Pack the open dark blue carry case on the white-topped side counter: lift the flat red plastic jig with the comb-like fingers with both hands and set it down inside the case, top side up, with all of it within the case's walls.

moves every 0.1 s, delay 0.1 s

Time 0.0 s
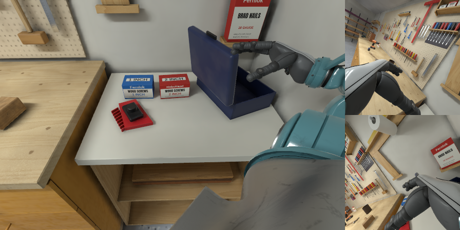C543 R541549347402517498495488599096t515488623i521606624m504606625e571607292 L422526304517533593597508479096t515512623i521394624m504394625e389551219

hold
R496499502502499499500t500506501i500494501m500494500
R490498506504498498500t500511501i500489501m500488500
R479495512509496496500t500508501i500493501m500488500
R468493518514493493500t500506500i500495500m500495500
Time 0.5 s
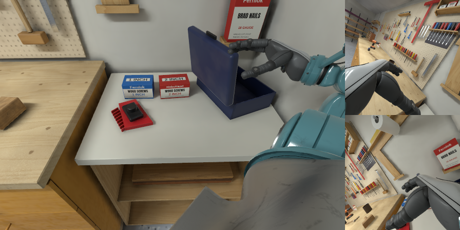C543 R536548350402521495491481598084t515497624i521596626m504596625e570606295 L422526304517533593597508479096t515512623i521394624m504394625e389551219

R458493524518491490500t500505501i500497500m500499500
R450493528522490488500t500519501i500488501m500495500
R447494529524489487500t500502500i500499500m500499500
R447496528525489487500t500512500i500493501m500495500e489483537
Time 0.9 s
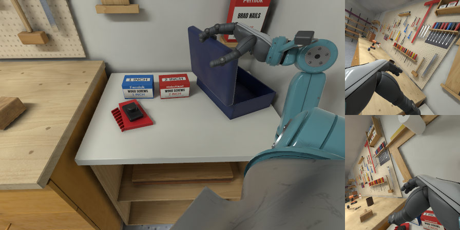C543 R516546360409539490471456585066t515509625i521589626m504592625e567601309 L422526304517533593597508479096t515512623i521394624m504394625e389551219

R449499527525489487500t500491499i500505499m500501500
R450502525525489486500
R452506522525489486500
R454510520524489486500
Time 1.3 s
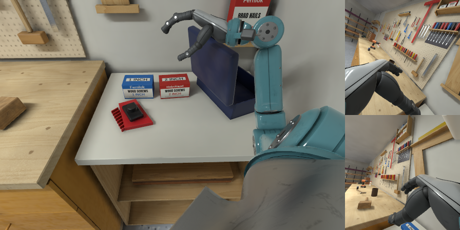C543 R495548371421560493447438558076t515501625i521593625m504593625e563592323 L422525304517533593597508479096t515512623i521394624m504394625e389551219

R456514518524490485500m500501500
R459518516525490485500
R461522514525490485500
R463527511524489485500e481491513
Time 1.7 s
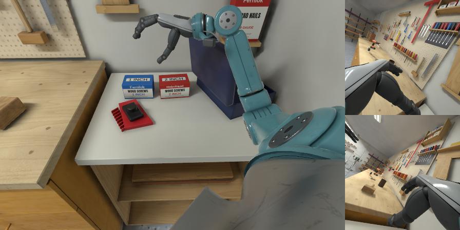C543 R477556379436577506426437525078t515500625i521593625m504593625e558584332 L422525304517533593597508479096t515512623i521394624m504394625e389551219

R466532508524490485500
R469537504525490485500
R473541502525490485500
R476547500524490485500
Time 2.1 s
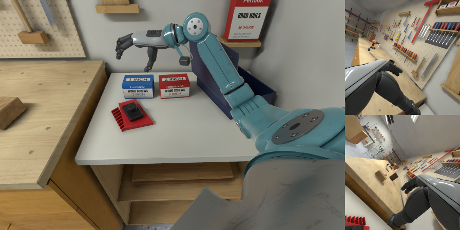C543 R465572382452584527412453491078t515500625i521593625m504593625e551583335 L422525304517533593597508479096t515512623i521394624m504394625e389551219

R480553498524490485500
R485558497524490484500
R490559499523490484500
R494558502521489485500
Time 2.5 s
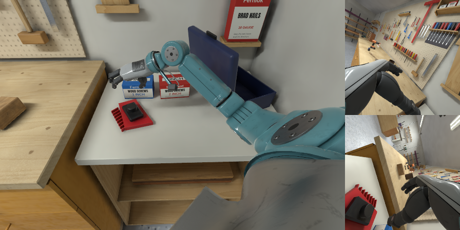C543 R458596382466579550408482466078t515500625i521593625m504593625e550587332 L422525304517533593597508479096t515512623i521394624m504394625e389551219

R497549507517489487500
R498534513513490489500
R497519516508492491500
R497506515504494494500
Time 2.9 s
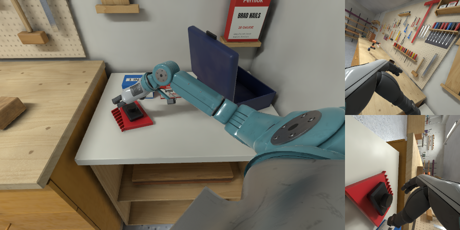C543 R457611387471574561413506451078t515500625i521593625m504593625e547587332 L422525304517533593597508479096t515512623i521394624m504394625e389551219

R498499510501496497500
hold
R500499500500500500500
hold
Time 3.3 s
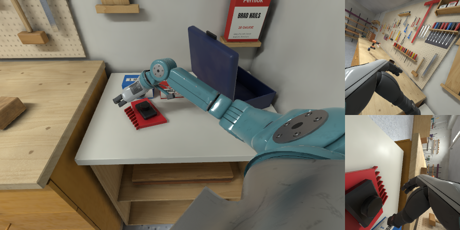C543 R456611390470574561415509448078t515500625i521593625m504593625e545586334 L422525304517533593597508479096t515512623i521394624m504394625e389551219

R500500500
R502500500
R505500500
R510500500
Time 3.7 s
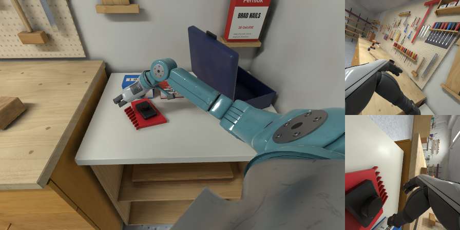C543 R457611390470574561415509448078t515500625i521593625m504593625e546586334 L422525304517533593597508479096t515512623i521394624m504394625e389551219

R517500501
R522502501
R524506501i500499500
R518513501t500504500i500495500m500495500
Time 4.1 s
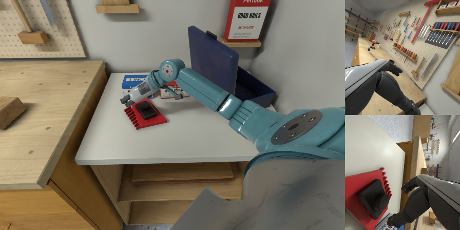C543 R466612390470574561415509448078t515500625i521593625m504593625e554585333 L422525304517533593597508479096t515512623i521394624m504394625e389551219

R508519500i500495500
R501520500t500504500i500495500m500495500
R500518500500499500500t500504500i500496500m500499500
R500512500t501518500i500488500m500494500
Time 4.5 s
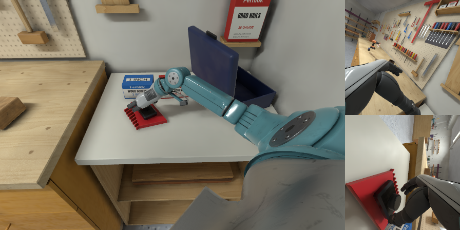C543 R468619390470574561415509448069t515504624i521588625m504588625e556587331 L422525304517533593597508479096t515512623i521394624m504394625e389551219

R500508500t500503500i500498500m500498500
R500505500t500498500i500503500m500500499
Rt499492500m500502500
Rt500493499
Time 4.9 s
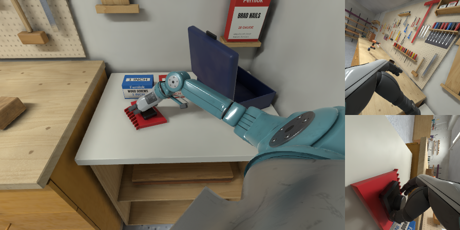C543 R468622390470573561415509447063t515509625i521586625m504587625e555588330 L422525304517533593597508479096t515512623i521394624m504394625e389551219

Rt500502500i500496500m500496501
Ri500495500m500495500
Rt500505500i500495500m500495500
Rt500499500i500495500m500495500
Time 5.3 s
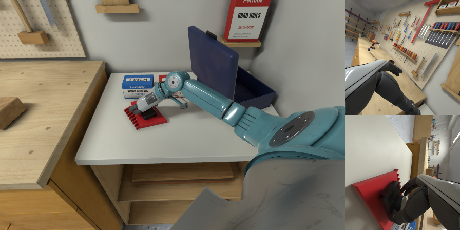C543 R468622390470574561415509447059t515509625i521582625m504583625e555588330 L422525304517533593597508479096t515512623i521394624m504394625e389551219

Ri500495500m500495500
Ri500495500m500495500
Ri500495500m500495500
Rt501500500i500495500m500495500
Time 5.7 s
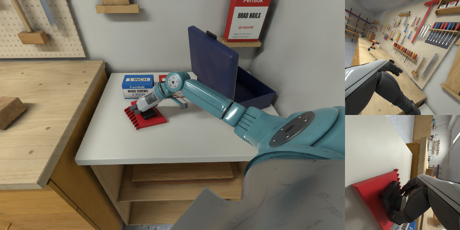C543 R468622390470574561415509447054t514507624i521577625m504577625e555588330 L422525304517533593597508479096t515512623i521394624m504394625e389551219

Ri500499500m500495500
Ri500501500m500495500
Rm500495500
Rm500495500
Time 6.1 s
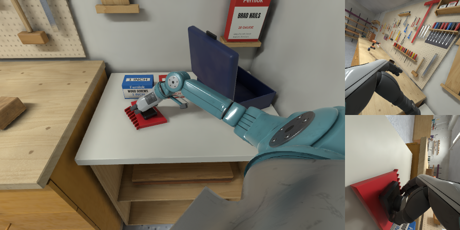C543 R468622390470574561415509447052t515507624i521576626m504571626e555588330 L422525304517533593597508479096t515512623i521394624m504394625e389551219

Rt501510500i500494499m500497499
Rt502528497i499483497m500492497
Rt503542490i499474493m500487495
Rt504543487i499474491m500486494
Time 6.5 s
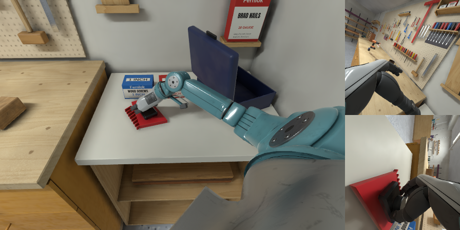C543 R468622390470574561415509447044t514512625i520572625m504570625e555588330 L422525304517533593597508479096t515512623i521394624m504394625e389551219

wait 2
R499500500i500475492
R497500497500501500500
R493500494500503500500
R488500488500505501500
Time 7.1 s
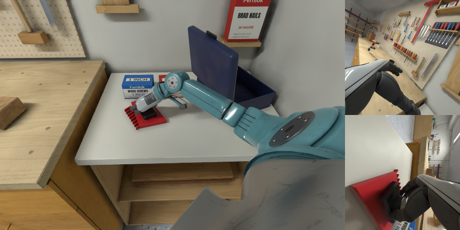C543 R467623389471574561414509449043t514512625i520571625m504569625e554589330 L422525304517533593597508479096t515512623i521394624m504394625e389551219

R483501482500506501500t504538489i500478493m501488495e492511491
R478501477500508500500t504534492i500481495m501489496e487515489
R473502472500510500500t505538489i500478493m501488495
R470502469500511500500t505543487i500476492m501487495
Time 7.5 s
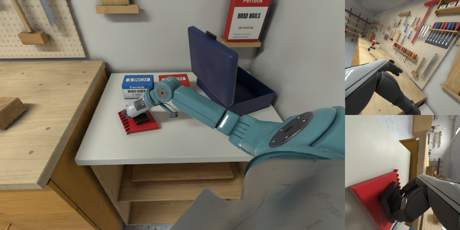C543 R458623380479573565409509460043t513512625i520571625m504569625e549595325 L422526304517533593597508479096t515512623i521394624m504394625e389551219

R468502466499511500500
R468503465499512500500
R468503465500512500500
R469504465500511500500e464517473
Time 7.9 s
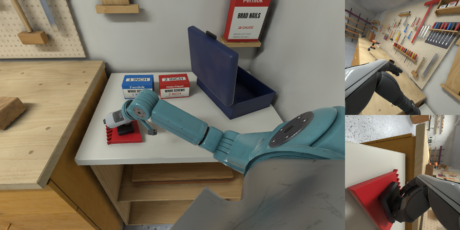C543 R445623366490573568403508476043t513512625i521571625m504569625e537602317 L422525304517533593597508479096t515512623i521394624m504394625e389551219

R470504465499511500500
R474504468499510499500
R477505471499509499500e474504484
R481505477499507499500e482499493
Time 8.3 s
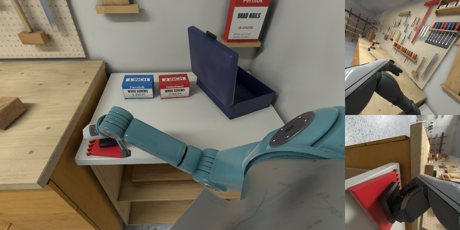C543 R434623353500573568401508492043t512512625i521570625m504569625e523606308 L422525304517533593597508479096t515512623i521394624m504394625e389551219

R486505482499506499500e487497499
R491505487500504499500e492497502
R494505492500502499500e495498502
R497505496e498499501
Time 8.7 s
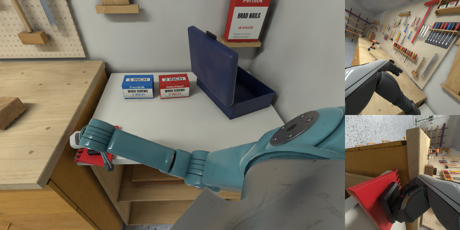C543 R430623347504573568400508498043t512512625i521570625m504569625e519605308 L422526304517533593597508479096t515512623i521394624m504394625e389551219

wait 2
Rt506542488
Rt505538491i499481494m500491496
Rt504518498i500497499m500503499
Rt503499500i500513501m500515501
R500505500499500499500t503492500i501518501m500516501
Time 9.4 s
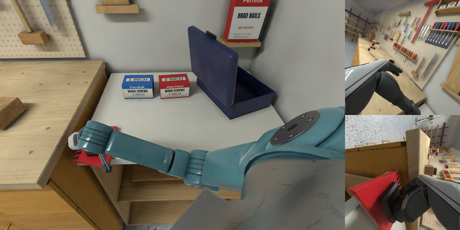C543 R429623347504573568400508498046t512513624i521575625m504573625e519605308 L422525304517533593597508479096t515512623i521394624m504394625e389551219

Rt504489500i500518500m500517501
Rt505489500i500509500m500509500
Rt506491500i500502500
Rt507493500
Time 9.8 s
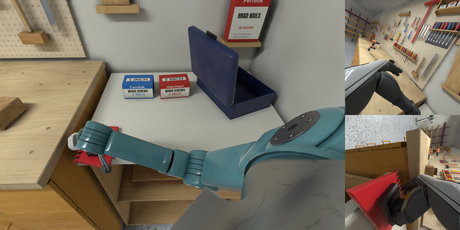C543 R429623346505573568400508498071t512504624i521591625m504589626e519605308 L422525304517533593597508479096t515512623i521394624m504394625e389551219

R502498501t507495500
R502491501t507496500i500499500
R506481505499503499500t506498500
R513471510497508499500t500502500e495492511
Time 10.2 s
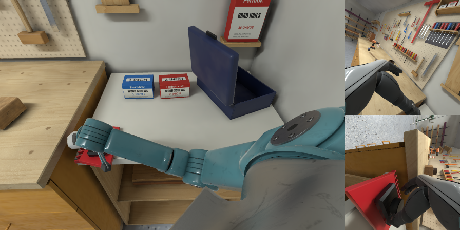C543 R431619347507574567400509500075t519500624i521590626m504590626e518604309 L422525304517533593597508479096t515512623i521394624m504394625e389551219

R526471515495514499500t497504500e499491514
R543477520493522498500t496501500
R555484519491525498500t497506500i500495500m500494500
R560488514492525498500t499510500i500489500m500488500
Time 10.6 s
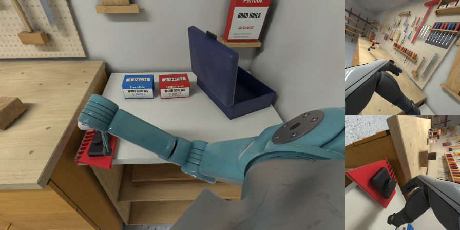C543 R448609354525580555404512526071t516503624i521588626m504589626e520602313 L422526304517533593597508479096t515512623i521394624m504394625e389551219

R561491508493523497500t500512500i500489500m500488500
R562491504493521497500t500511500i500490500m500495500
R554493501494516498500t500509500i500495500m500495500
R540494500496511498500t500503500i500497500
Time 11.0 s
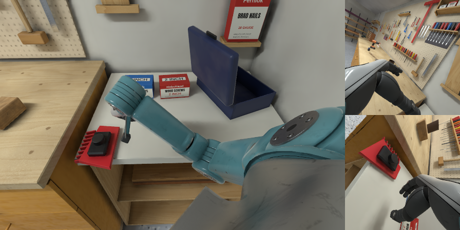C543 R473605355541583537416518551046t515516624i521576626m504578626e528604314 L422526304517533593597508479096t515512623i521394624m504394625e389551219

R529494500498508499500t500503500e489513474
R527496500498508499500t500503499i500496499m500498499e470519454
R531497498498508498500t500512498i500491498m500496498e466514452
R544494498497510497500t500502500i500498500m500499500e464506457
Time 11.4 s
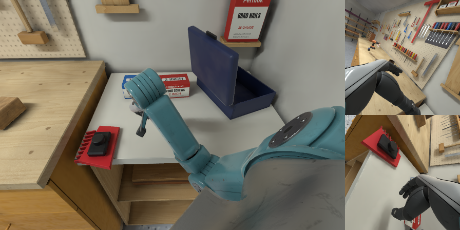C543 R487603355545584529423520560036t515522624i521571625m504573625e520609300 L422526304517533593597508479096t515512623i521394624m504394625e389551219

R558493498497513497500t500498501i500503501m500501501e464499463
R564493498497514497500m500502501e468495476
R564493498497513497500e474491490
R564494500497512497500e480489503
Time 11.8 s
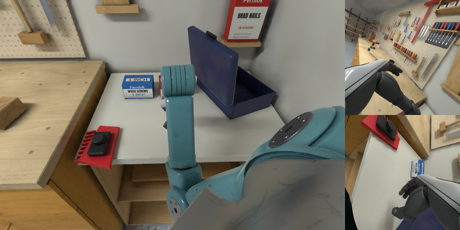C543 R513600354551585516436525573039t515520625i521574626m504574625e507607290 L422526304517533593597508479096t515512623i521394624m504394625e389551219

R564494503498511497500e486489515
R564495506499510497500e494490525
R564495509500509498500e504491532
R564496514500509498500e516493536
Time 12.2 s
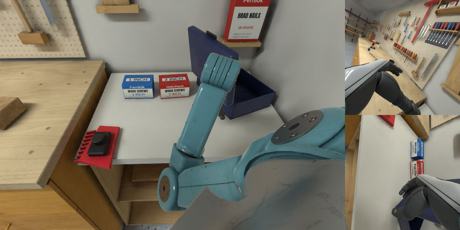C543 R540597355554584506448528581039t515520625i521574626m504574625e504603299 L422525304517533593597508479096t515512623i521394624m504394625e389551219

R563498519501508498500e521492537
R559501526502507498500e525492535
R555503533502506498500e528493532
R550505540503504498500e529492528
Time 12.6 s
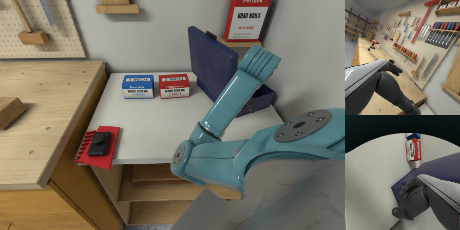C543 R565598366556583501458528586039t515520625i521574626m504574625e515600315 L422526304517533593597508479096t515512623i521394624m504394625e389551219

R544507545504503498500e527491524
R537509548504502499500e524490521
R529510548504501499500e521489519
R520509543504500499500
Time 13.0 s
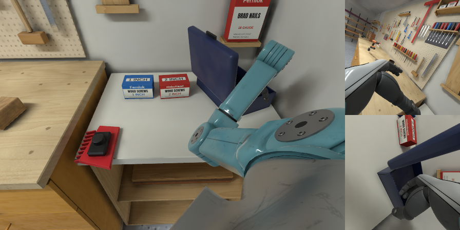C543 R582601385557582502461524589039t515520625i521574626m504574625e526595325 L422526304517533593597508479096t515512623i521394624m504394625e389551219

R514508536504499499500
R509506526
R504504516
R501501508
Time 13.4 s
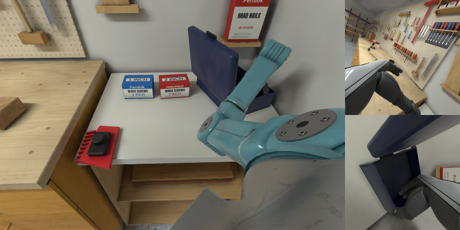C543 R586604396557582505461522589039t515520625i521574626m504574625e530592328 L422526304517533593597508479096t515512623i521394624m504394625e389551219

hold
R499500501501500500500
hold
hold
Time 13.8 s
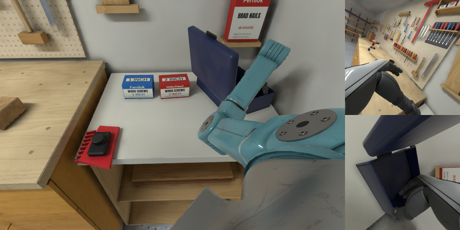C543 R586604398557582506461521590039t515520625i521574626m504574625e530592329 L422526304517533593597508479096t515512623i521394624m504394625e389551219

R501504500t500505500i500496500m500496500
R501509499501500500500t500507500i500494500m500491500
R501516499501500501500i500494500m500493500
R501521499t500505500i500494500m500494500
